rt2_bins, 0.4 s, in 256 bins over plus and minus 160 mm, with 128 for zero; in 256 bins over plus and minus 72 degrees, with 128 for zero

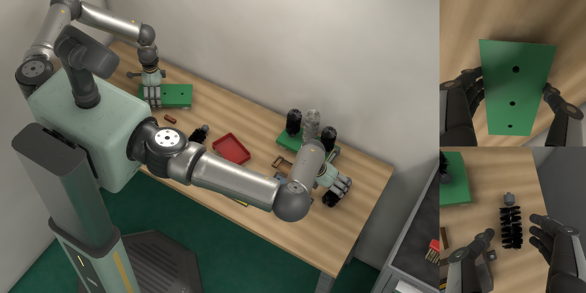R 485 -583 84, 37 -32 -87, -17 -95 27, 61, tips 0 -42 145, 23 37 146, 0 37 146, -23 37 146. L 513 210 37, 1 0 -100, 85 52 1, 97, tips 0 60 145, 23 -55 146, 0 -55 147, -23 -55 147. Base. Camera -534 -845 1696, 47 34 -81, 55 -83 -3

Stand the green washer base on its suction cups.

0 128 128 128 128 128 128 221 128 155 119 128 117 126 128 117 126 128 116 125 128 128 128 128 128 128 87 128 128 128 128 128 128 128 128 128 128 128 128 128 128 128
